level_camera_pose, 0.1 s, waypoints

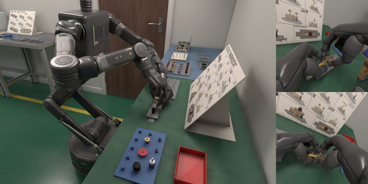R 95 424 696, 0 100 1, 82 1 -57, 19, tips 15 30 124, 24 63 125, 7 64 125, -10 41 63, -21 39 58. L 98 458 699, -55 47 -69, -78 0 62, 6, tips 16 -32 125, 16 -61 125, 7 -44 65, -10 -42 57, -21 -41 52. Base. Camera 491, 1 50 87, 100 -1 0
R524606424500600501582501443019t500500500i500500500m500500500r500500500l500500500 L525614425445547431422500562006t500500500i500500500m500500500r500500500l500500500 B500500500

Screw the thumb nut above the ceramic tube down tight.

R523606424500600500600500502018t500502500i500499500m500499500r500499503l500500502 L524614425444546431422500563000t500492498i500504499
